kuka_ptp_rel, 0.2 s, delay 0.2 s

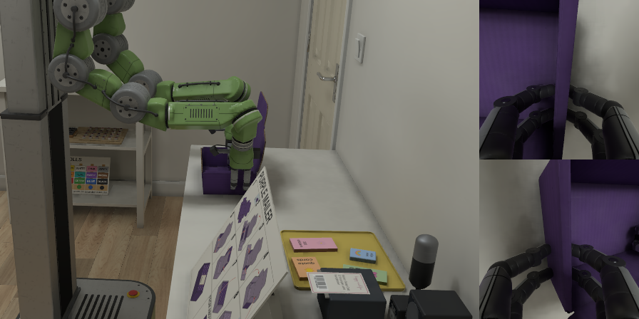R joints 1 -11 61 42 60 -115 -54, 508 -109 38, -1 37 -93, -4 93 37, 15, tips 18 -17 144, 18 14 144, -18 15 145, -18 -15 144. L joints -12 -7 42 64 41 -121 -31, 493 112 14, 3 -1 -100, -11 99 -1, 7, tips 19 11 145, 18 -11 142, -18 -12 143, -18 10 144. Torso joints 730. Base. Camera 473 -1681 689, 2 94 -34, 100 0 5

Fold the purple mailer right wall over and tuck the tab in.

R: PTP_REL {A1 0.29, A2 0.96, A3 -0.43, A4 -0.79, A5 0.29, A6 -0.57, A7 -1.03}
R: GRIP(0.3)
R: SET_thumb({thumb_x 0.0, thumb_y 1.8, thumb_z -1.3})
R: SET_index({index_x 0.0, index_y -1.8, index_z -2.1})
R: SET_middle({middle_x 0.0, middle_y -1.8, middle_z -1.1})
R: SET_ring({ring_x 0.0, ring_y 1.4, ring_z -1.2})
L: PTP_REL {A1 -0.32, A2 0.29, A3 -0.57, A4 -1.11, A5 -0.50, A6 0.40, A7 -0.50}
L: GRIP(4.3)
SET_torso({t1 -2.9})
